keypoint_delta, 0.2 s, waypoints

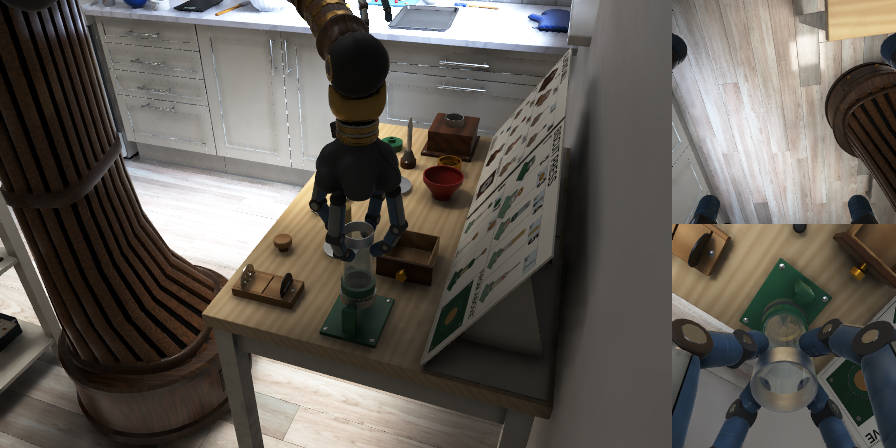R 21 525 705, 0 100 -1, 87 0 -50, 44, tips 0 -31 178, 32 0 178, 0 32 178, -32 0 179. L 36 434 1639, 0 100 0, 29 0 -96, 195, tips 0 110 179, 110 0 179, 0 -110 179, -110 0 179. Base. Camera 1576, -2 57 82, 100 3 0

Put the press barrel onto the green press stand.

R500501500525501510476501492t500499500i500499500m501500500r500501500 L500500500 B500500500
